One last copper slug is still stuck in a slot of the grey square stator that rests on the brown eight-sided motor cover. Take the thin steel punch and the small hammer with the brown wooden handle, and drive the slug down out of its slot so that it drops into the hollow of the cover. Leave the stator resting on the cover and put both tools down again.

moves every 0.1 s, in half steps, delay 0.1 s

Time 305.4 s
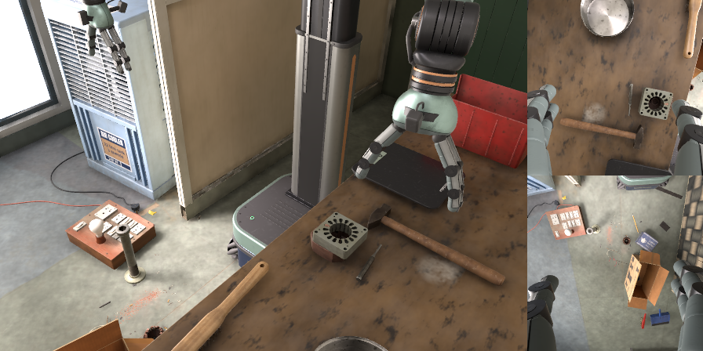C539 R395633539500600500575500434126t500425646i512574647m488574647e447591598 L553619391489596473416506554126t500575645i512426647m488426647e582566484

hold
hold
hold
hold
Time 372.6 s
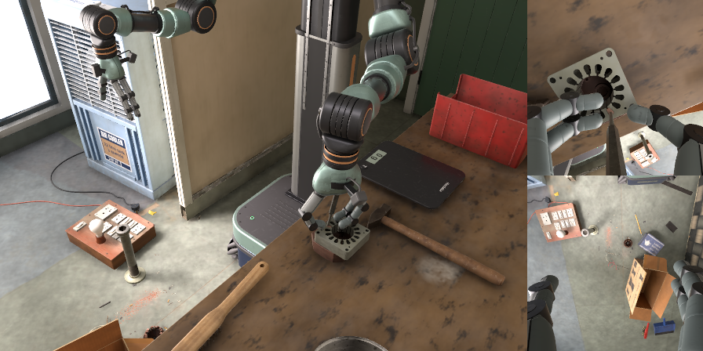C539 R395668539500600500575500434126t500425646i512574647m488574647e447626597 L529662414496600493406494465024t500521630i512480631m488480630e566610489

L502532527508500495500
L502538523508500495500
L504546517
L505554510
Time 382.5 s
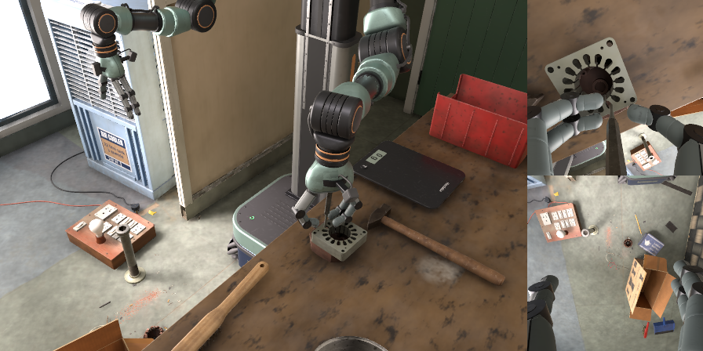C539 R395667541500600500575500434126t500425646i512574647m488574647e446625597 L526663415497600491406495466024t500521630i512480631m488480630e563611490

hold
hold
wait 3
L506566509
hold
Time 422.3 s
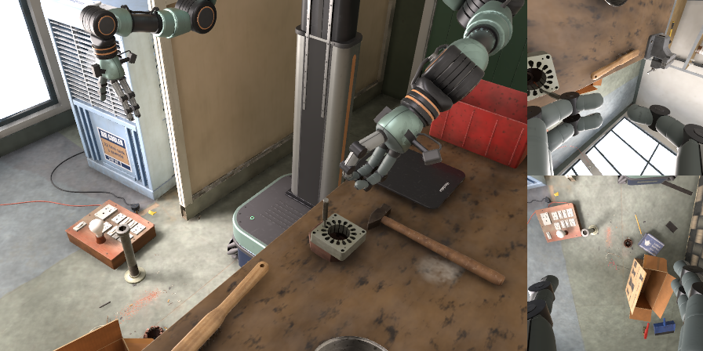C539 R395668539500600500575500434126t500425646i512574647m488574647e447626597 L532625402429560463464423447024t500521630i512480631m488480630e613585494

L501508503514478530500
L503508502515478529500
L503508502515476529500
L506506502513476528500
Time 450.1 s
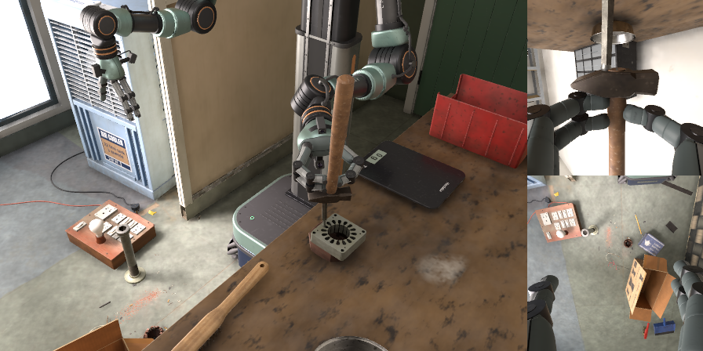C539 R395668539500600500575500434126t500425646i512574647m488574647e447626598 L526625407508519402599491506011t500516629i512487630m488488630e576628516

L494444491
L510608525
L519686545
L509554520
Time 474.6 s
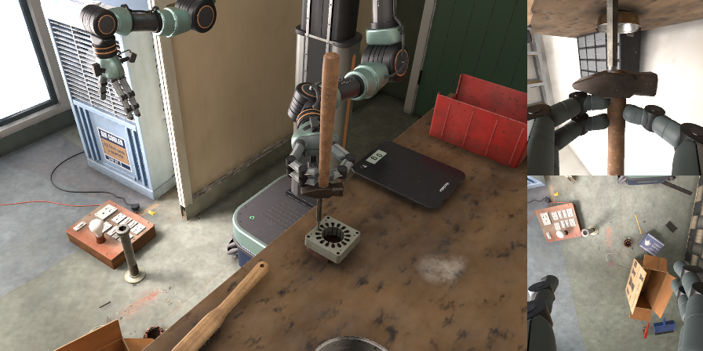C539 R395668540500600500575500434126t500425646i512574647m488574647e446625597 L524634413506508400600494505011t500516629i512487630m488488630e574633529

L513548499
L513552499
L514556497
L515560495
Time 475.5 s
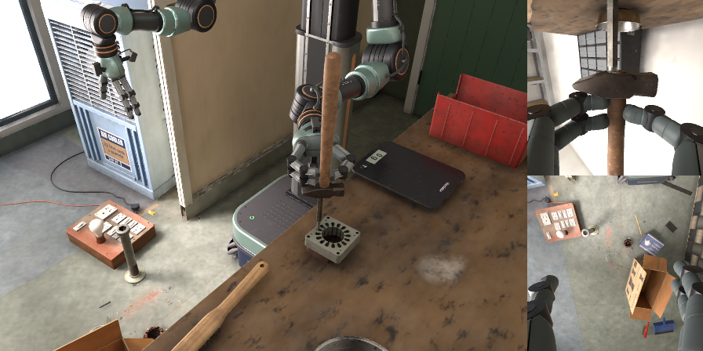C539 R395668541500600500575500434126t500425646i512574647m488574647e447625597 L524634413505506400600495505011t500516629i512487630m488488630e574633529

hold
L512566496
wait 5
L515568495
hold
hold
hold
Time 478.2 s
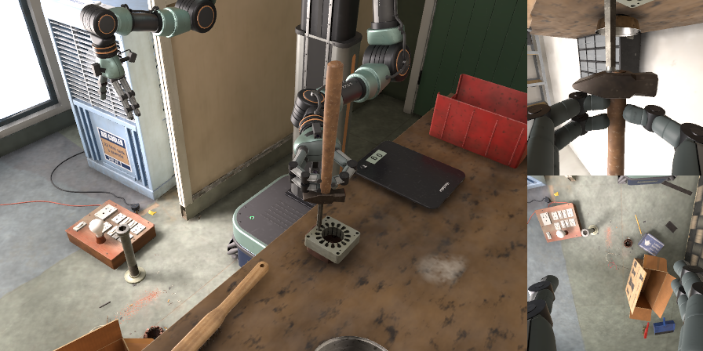C539 R395668540500600500575500434126t500425646i512574647m488574647e446625597 L525637413505507400600495505011t500516629i512487630m488488630e575633530

hold
hold
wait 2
L508538498
L507530500
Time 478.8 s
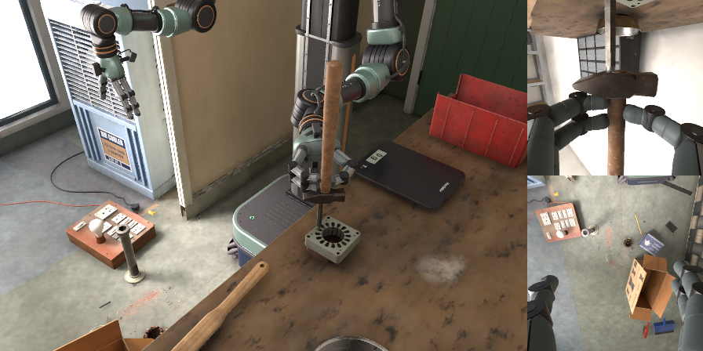C539 R395668540500600500575500434126t500425646i512574647m488574647e446625597 L525637413505507400600494505011t500516629i512487630m488488630e575633530

L506518499
L503508499
L503494499
L502482501
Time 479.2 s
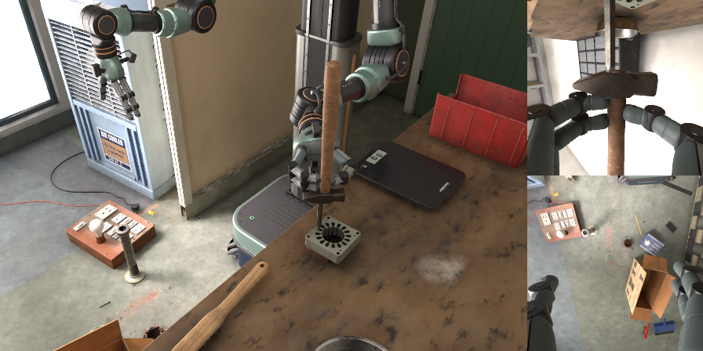C539 R395668539500600500575500434126t500425646i512574647m488574647e446626597 L524637413506509401600494506011t500516629i512487630m488488630e574633530

L502466501
L502454504499498502500
L520456506505494508500
L538466508512488515500
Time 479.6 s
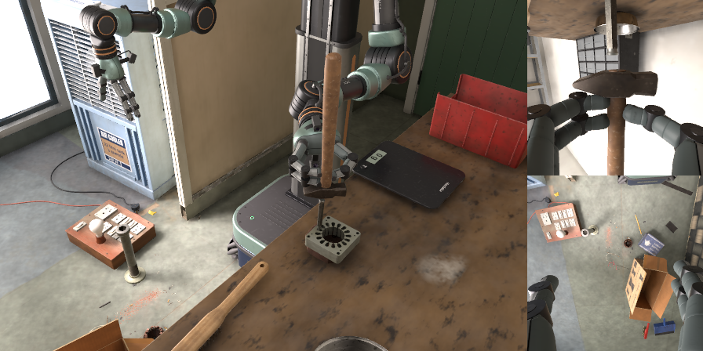C539 R395668539500600500575500434126t500425646i512574647m488574647e447626597 L525631413507510401600494507011t500516629i512487630m488488630e576633528

L550476511520484520500
L552486515526482522500
L549496520529484521500
L543504523532484521500
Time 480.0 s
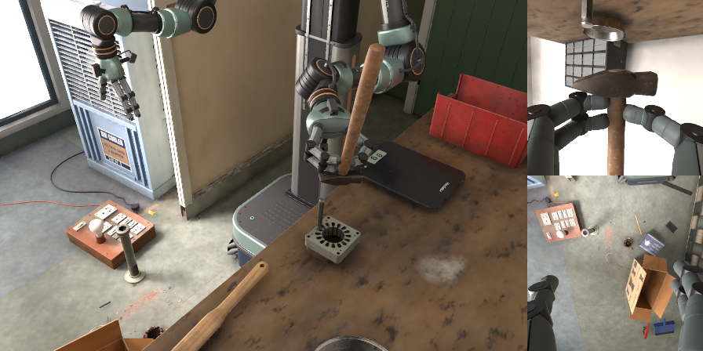C539 R395668539500600500575500434126t500425646i512574647m488574647e447626598 L535627415515527405598506517011t500516629i512487630m488488630e586628522

L540514523534484517500
L536518521535484513500
L536526521536484511500
L536530518537484512500
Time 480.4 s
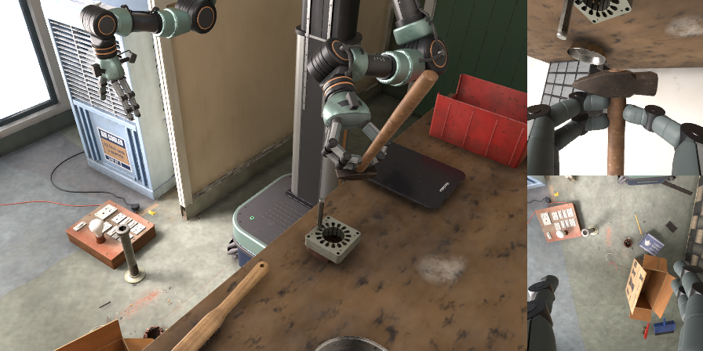C539 R395668539500600500575500434126t500425646i512574647m488574647e447626597 L543631419521550416595511530011t500516629i512487630m488488630e594621514

L535532515537482512500
L534534514536482511500
L530536512536482514500
L528536511536484514500
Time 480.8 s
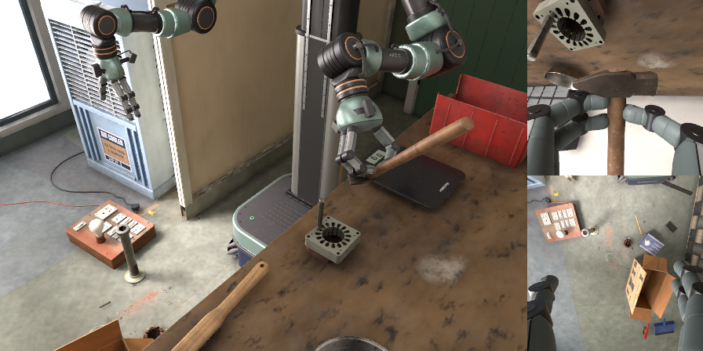C539 R395668539500600500575500434126t500425646i512574647m488574647e447626597 L550640422525572435589510544011t500516629i512487630m488488630e599614506

L527536510536484514500
L524538511535484515500
L520536510534484517500
L520538510533484519500
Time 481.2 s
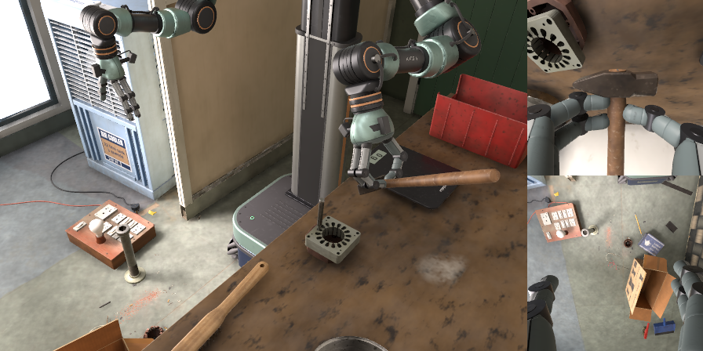C539 R395668539500600500575500434126t500425646i512574647m488574647e447626597 L555649424522588458582506556011t500516629i512487630m488488630e602607501

L520538510533486519500
L520538510532484521500
L519538512529482521500
L519538512528482523500
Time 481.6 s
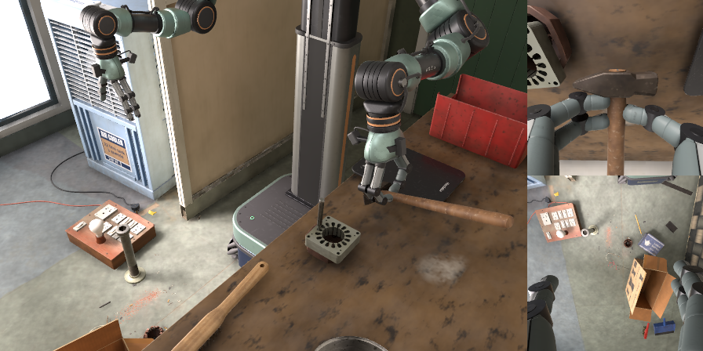C539 R395668539500600500575500434126t500425646i512574647m488574647e447626598 L559657426512598482575503566011t500516629i512487630m488488630e603604498

L519536512528482523500
L519534512526482522500
L512542510520484517500
L507548507510490511500
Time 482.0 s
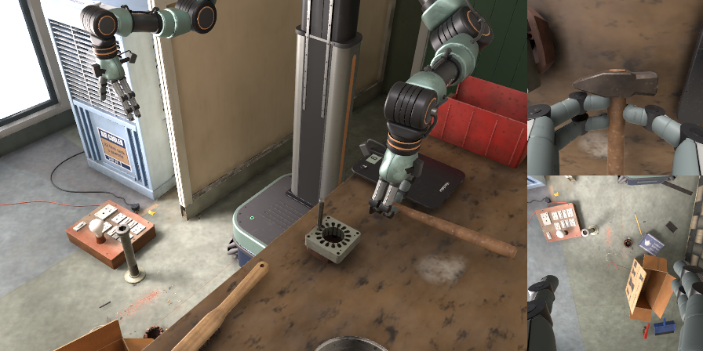C539 R395668539500600500575500434126t500425646i512574647m488574647e447626598 L562665428500600500566500575011t500516629i512487630m488488630e603602497

L501542506
L501534506500500500500
L501516503
hold
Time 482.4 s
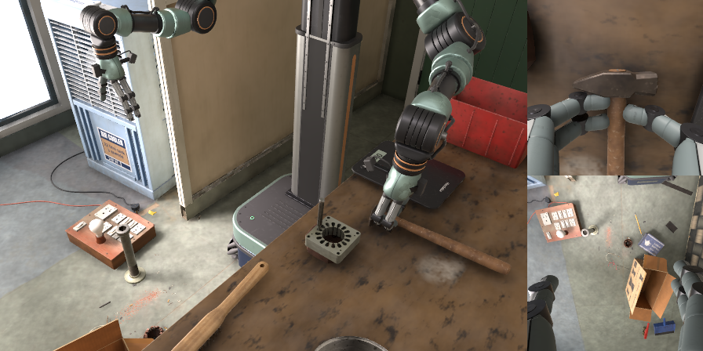C539 R395668539500600500575500434126t500425646i512574647m488574647e447626598 L563675429495600505563500578011t500516629i512487630m488488630e600606498

hold
hold
L501496503
L501500503
L500502504
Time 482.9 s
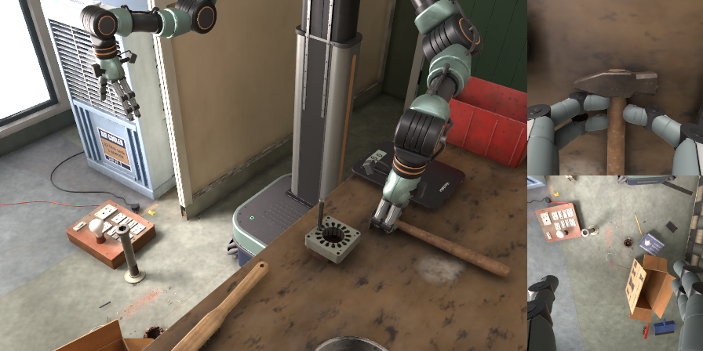C539 R395668539500600500575500434126t500425646i512574647m488574647e447626598 L563676429495600504563500577011t500516629i512487630m488488630e599607498

L500502504
L501500503
L501500503
L499500502
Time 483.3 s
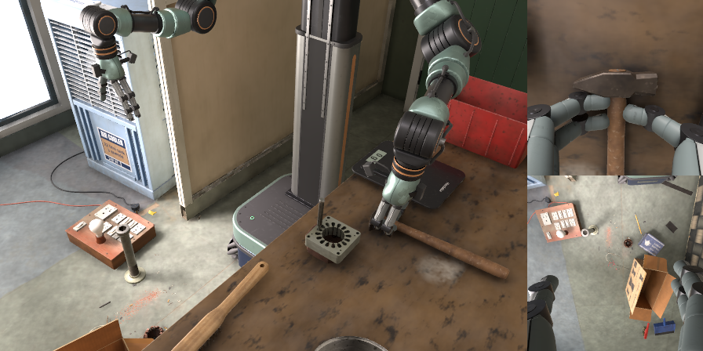C539 R395668539500600500575500434126t500425646i512574647m488574647e447626598 L563677429495600504563500577011t500516629i512487630m488488630e599607499

hold
L500498504
L500496504
hold
hold
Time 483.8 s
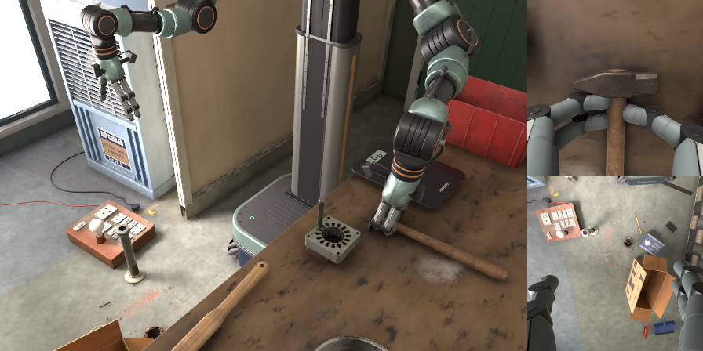C539 R395668539500600500575500434126t500425646i512574647m488574647e447626598 L563677429495600504563500577011t500516629i512487630m488488630e599607499

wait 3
Lt500491495i500508496m500507497
Lt500499500i500501500m500501500
Lt500501500i500499500m500499500
L501498503t500503500i500497500m500497500
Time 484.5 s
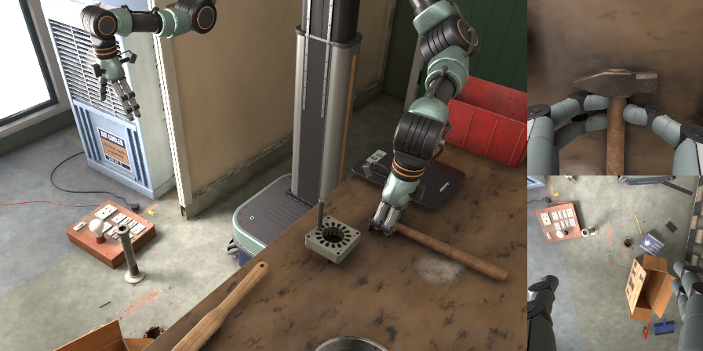C539 R395668539500600500575500434126t500425646i512574647m488574647e447626598 L563677429495600504563500577013t500517630i512487631m488487631e599607499

Lt500504499i500496499m500496499
Lt500507501i500492500m500492500
Lt500506500i500491500m500492500
Lt500503500i500494500
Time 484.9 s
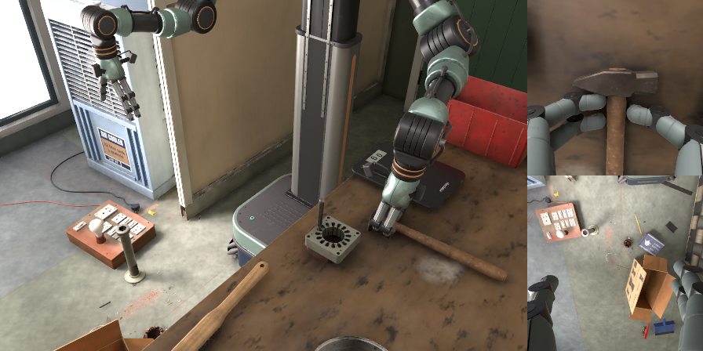C539 R395668539500600500575500434126t500425646i512574647m488574647e447626598 L563677429495600504563500577026t500523630i512480631m488480630e598607499

hold
Lm500499500
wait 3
L501496503
L501492503
L501488503
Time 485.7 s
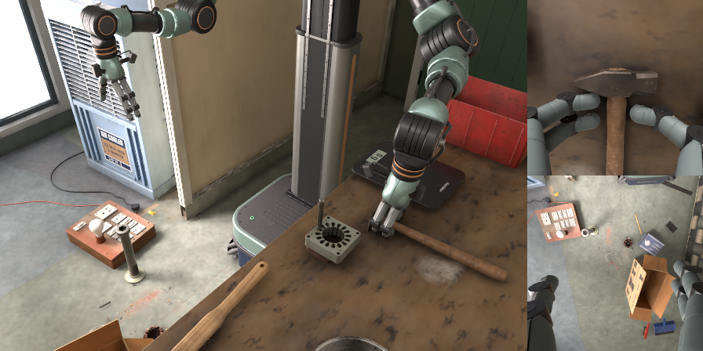C539 R395668539500600500575500434126t500425646i512574647m488574647e447626598 L563677429495600504563500577029t500524629i512477631m488477630e599607499

L500478504
L501460503
L496436500500504500500
L485410497500510500500
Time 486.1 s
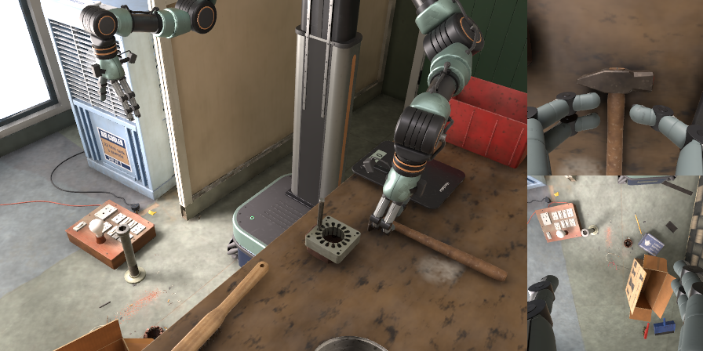C539 R395668539500600500575500434126t500425646i512574647m488574647e447626598 L563672429495600504563500577029t500524629i512477631m488477630e602604497

L474394493498516499500
L464388489497524498500
L452400486497528498500
L435412482497530498500
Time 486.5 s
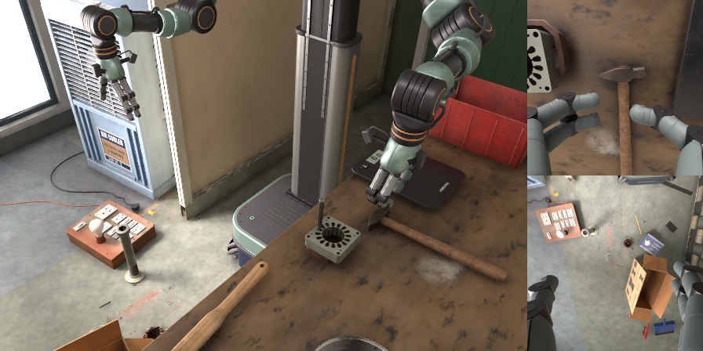C539 R395668539500600500575500434126t500425646i512574647m488574647e447626598 L557651427496600503573501568029t500524629i512477631m488477630e599599492

L420438477497528498500
L403470473498524496500
L399496473498520496500
L404506476497518498500
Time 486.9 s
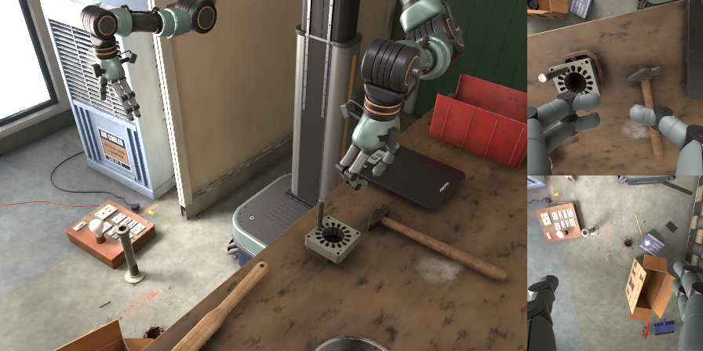C539 R395668539500600500575500434126t500425646i512574647m488574647e447626597 L540641421498600502585500553029t500524629i512477631m488477630e575605486

L421508482497514498500
L441506488497510498500
L462502492497506501500
L483500496497504501500
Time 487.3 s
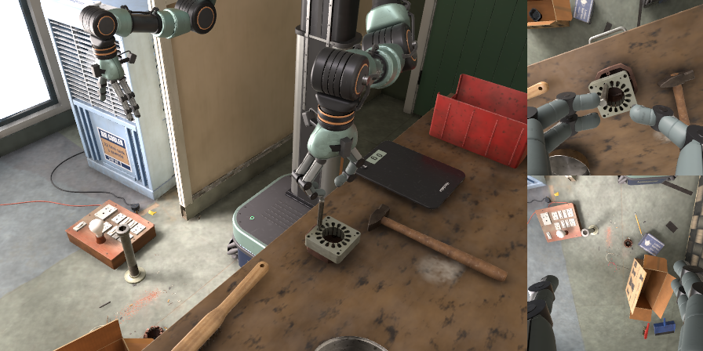C539 R395668539500600500575500434126t500425646i512574647m488574647e447626598 L526643417500600501589500546029t500524629i512477631m488477630e562605485

hold
hold
hold
hold
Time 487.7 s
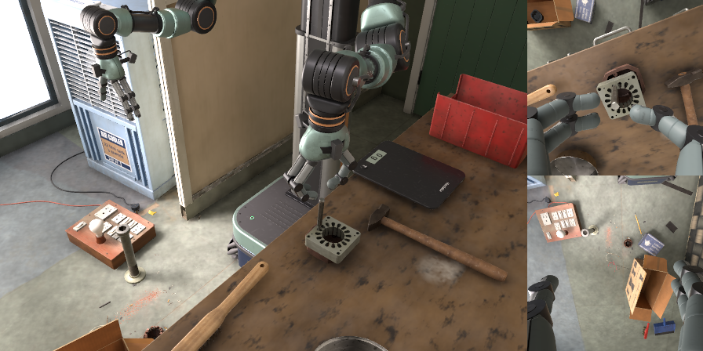C539 R395668539500600500575500434126t500425646i512574647m488574647e447626598 L523643416500600500590500544029t500524629i512477631m488477630e559605485

L502506504t500497500i500503500m500503500
L502514504t500498500i500502500m500501500
L503522502t500492497i500506498m500506498
L503524502t500500499i500501500m500501500
L502522504t500494497i500506498m500506498
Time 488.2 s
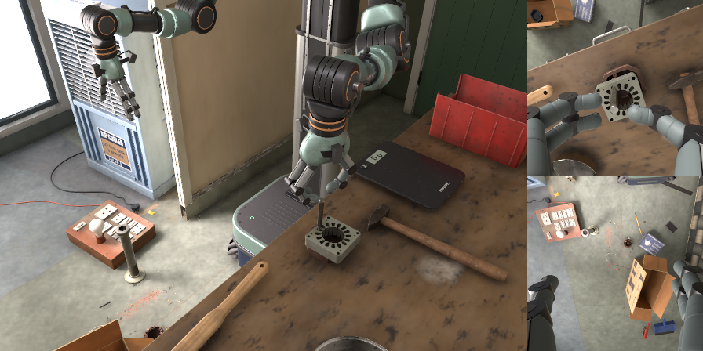C539 R395668539500600500575500434126t500425646i512574647m488574647e447626598 L524647416500600500590500544021t500519628i512481630m488480629e560606486

L501516503t500501502i500501501m500501501
Lt500497500i500503499m500503499
L501500503t500502502i500499501m500499501
Lm500499501
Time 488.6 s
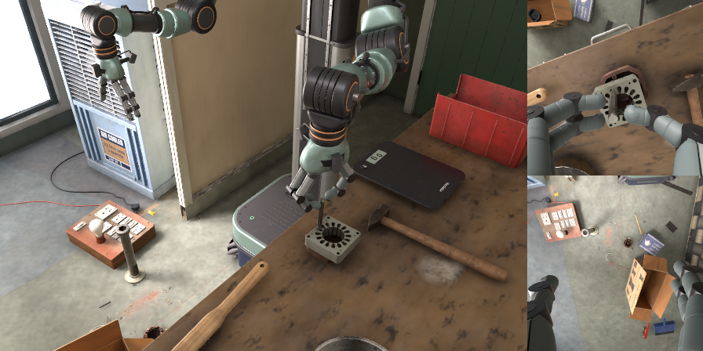C539 R395668539500600500575500434126t500425646i512574647m488574647e447626598 L524650416500600500590500544018t500518629i512483630m488483629e560606486

hold
L501496503t500496501i500503501m500503501
Li500504500m500504500
Lt500495500i500505500m500505500
Lt500496500i500505500m500505500
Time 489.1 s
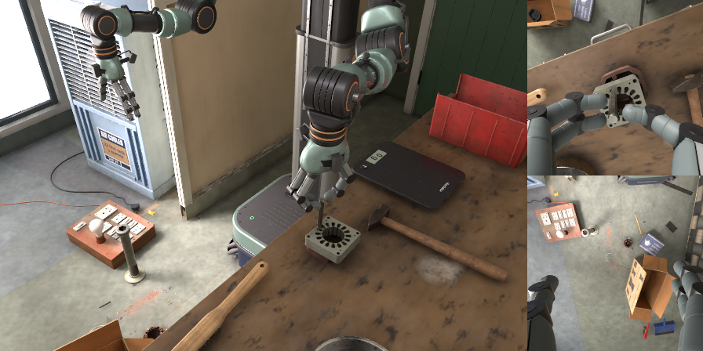C539 R395668539500600500575500434126t500425646i512574647m488574647e447626598 L524650416500600500590500544012t500515630i512486630m488485630e560606486

Lt500497500i500505500m500505500
Lt500497500i500505500m500505500
Lt500497500i500505500m500505500
Lt500496500i500505500m500505500
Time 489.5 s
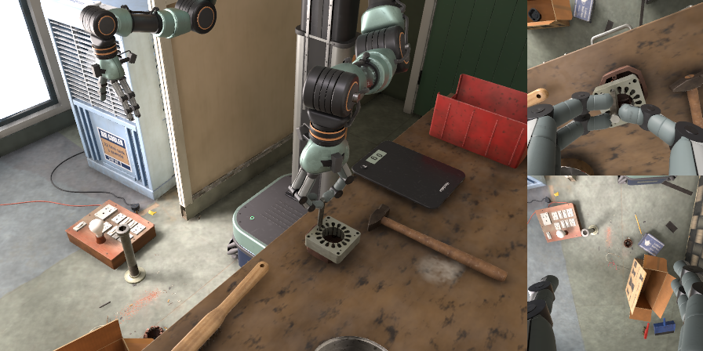C539 R395668539500600500575500434126t500425646i512574647m488574647e447626598 L524650416500600500590500544004t500512630i512491631m488490631e560606486

Lt500501500i500505500m500499500
Lt500499498i500500499m500501498
Lm500502498
Lt500497498i500500499m500504499
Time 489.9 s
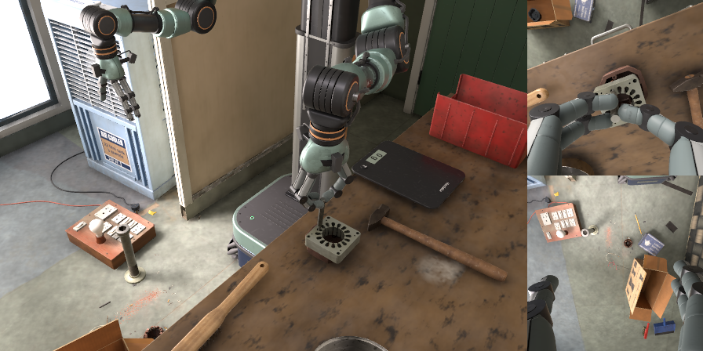C539 R395668539500600500575500434126t500425646i512574647m488574647e447626598 L524650416500600500590500544002t500511629i512494630m488491630e560606486

hold
hold
Lm500503499
Lt500498499
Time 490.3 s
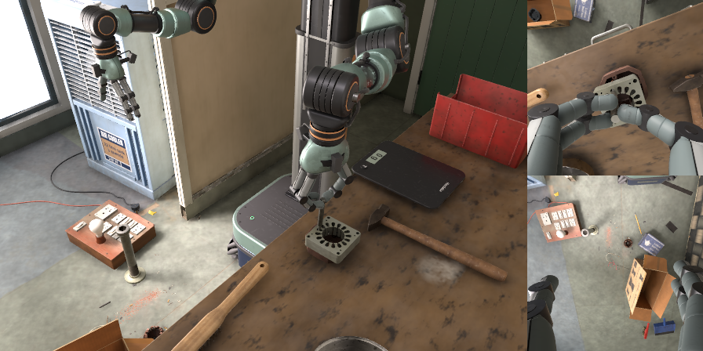C539 R395668539500600500575500434126t500425646i512574647m488574647e447626598 L524650416500600500590500544001t500511629i512495629m488491631e560606486

hold
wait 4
L501488503
L501478503
L502466504
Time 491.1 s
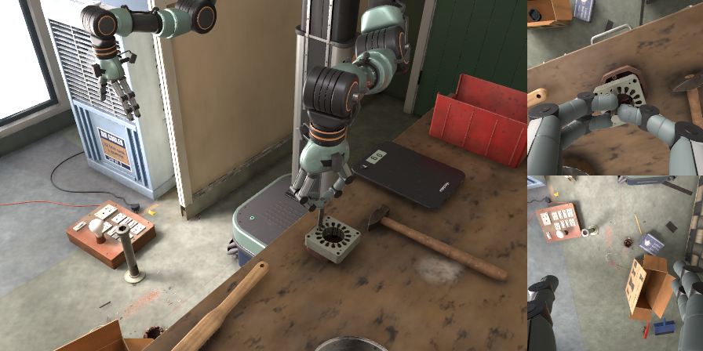C539 R395668539500600500575500434126t500425646i512574647m488574647e447626598 L524649416500600500590500544001t500511629i512495629m488491631e560606486

L501458506
L501456506
L501464506
L502472504
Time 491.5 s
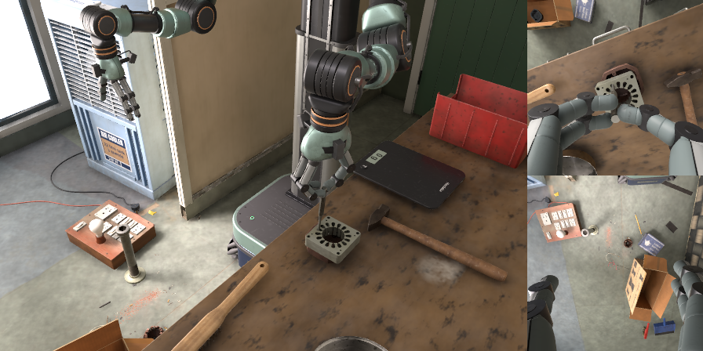C539 R395668539500600500575500434126t500425646i512574647m488574647e447626598 L524642417500600500590500544001t500511629i512495629m488491631e560605485

L501480503
L501486503t500499500m500504498
hold
hold
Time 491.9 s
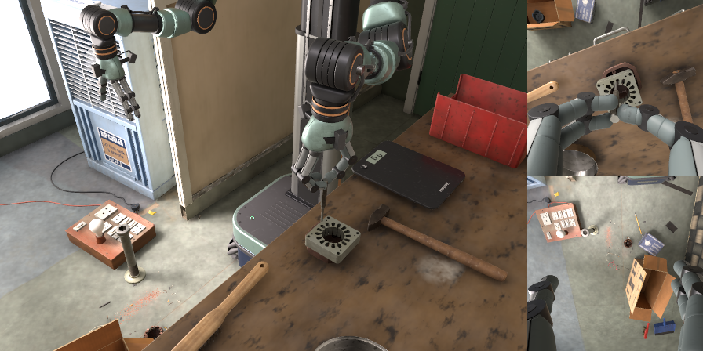C539 R395668539500600500575500434126t500425646i512574647m488574647e447626598 L524638417500600500590500544001t500511629i512495629m488491631e561604484

hold
L514498497499500497500
L530498491498500496500
L549498484494500494500
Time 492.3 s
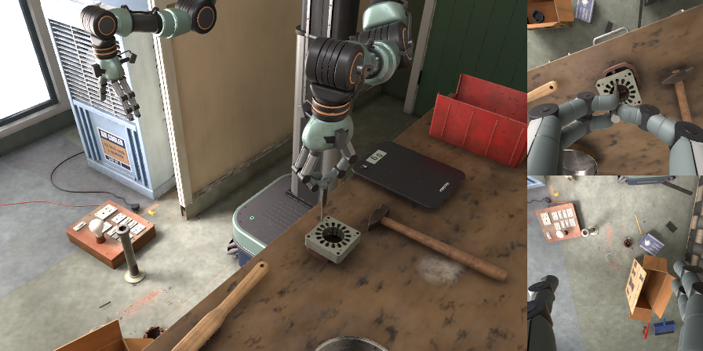C539 R395668539500600500575500434126t500425646i512574647m488574647e447626598 L526638416501600500590499544001t500511630i512495629m488492631e562603484

L563498479493500493500
L571498474494500491500
L571496474494500491500
L568498475492500490500
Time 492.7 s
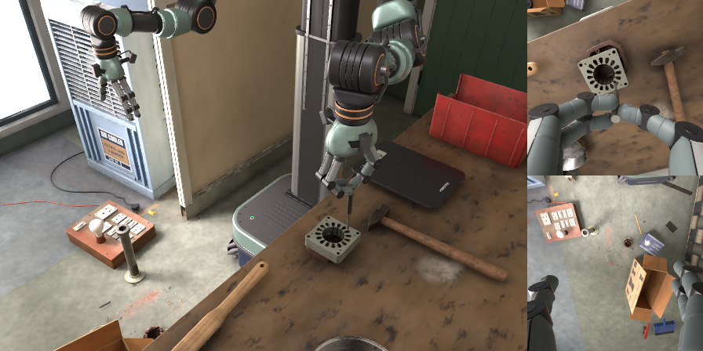C539 R395668539500600500575500434126t500425646i512574647m488574647e447626598 L539638411506600496590497544001t500511630i512495629m488492631e569601483

L568496475492500490500
L570496476492500490500
L571496474492500490500
L570498476492500490500
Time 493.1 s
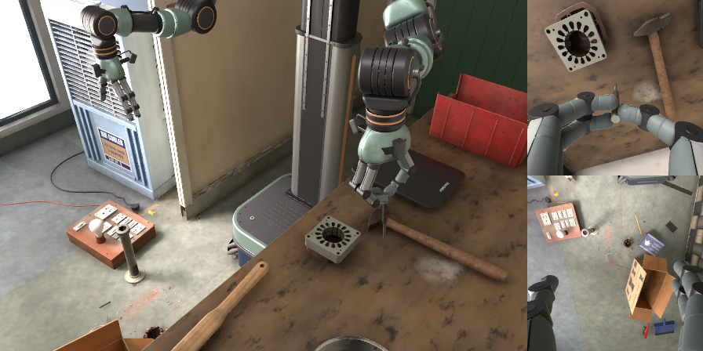C539 R395668539500600500575500434126t500425646i512574647m488574647e447626598 L553638405513599491589493545001t500511630i512495629m488492631e576599482

L570498476494500491500
L567504477494500491500
L566510476492500490500
L553526480493500493500
